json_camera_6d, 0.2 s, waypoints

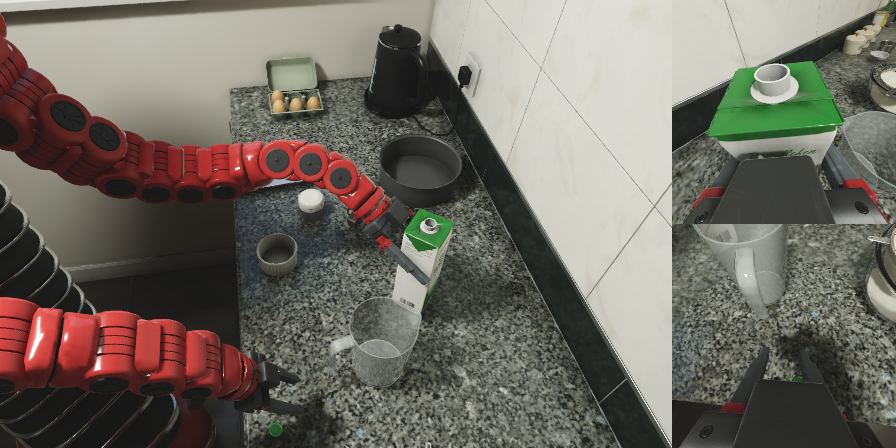R -72 292 826, 50 44 75, 18 79 -58, 42. L 178 73 898, 72 69 10, -53 63 -56, 67. Camera 891, 1 -66 -75
{"right": {"position": [-0.072, 0.292, 0.826], "rotation": [0.847, -0.427, -0.317, 0.181, 0.792, -0.583], "gripper": 0.042}, "left": {"position": [0.178, 0.073, 0.898], "rotation": [0.451, -0.353, -0.820, -0.531, 0.632, -0.564], "gripper": 0.067}}

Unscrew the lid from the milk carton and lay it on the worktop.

{"right": {"position": [-0.071, 0.292, 0.824], "rotation": [0.844, -0.428, -0.322, 0.181, 0.793, -0.581], "gripper": 0.042}, "left": {"position": [0.177, 0.072, 0.896], "rotation": [0.449, -0.353, -0.821, -0.532, 0.633, -0.563], "gripper": 0.057}}
